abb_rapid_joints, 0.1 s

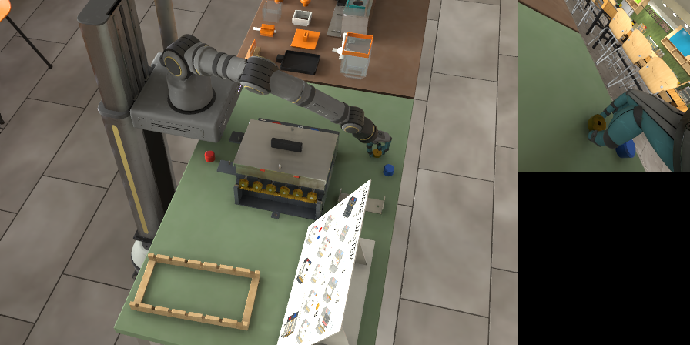R joints 22 73 35 67 -23 17 -29, 644 51 18, 0 0 -100, 86 50 0, 15, tips 13 19 105, 12 57 106, 5 37 55. Torso joints 588. Base. Camera 668 -1268 1458, -19 61 -77, 96 27 -3
MoveAbsJ [22.4,73.4,35.3,67.3,-23.1,16.8,-28.7], vmax, fine, tool0;
g_MoveTo 15.2;
Set_thumb [12.9,19.3,104.5];
Set_index [12.2,57.5,105.6];
Set_middle [5.3,36.7,55.4];
Set_torso [587.8];
Set_base [0.0,0.0,0.0];

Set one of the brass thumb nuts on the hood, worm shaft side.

MoveAbsJ [23.5,67.4,36.1,70.9,-22.5,19.1,-26.9], vmax, fine, tool0;
g_MoveTo 0.1;
Set_thumb [13.0,23.7,103.7];
Set_index [12.7,52.8,104.8];
Set_middle [5.2,36.7,56.2];
Set_base [-0.1,0.0,0.0];
